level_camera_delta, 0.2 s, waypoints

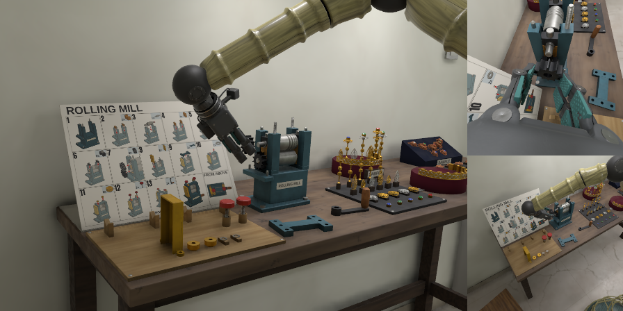R 24 242 1186, 49 70 53, 48 29 -83, 46. Base. Camera 400, 1 22 98, 100 -4 0

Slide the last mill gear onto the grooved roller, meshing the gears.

R510503511498495495490
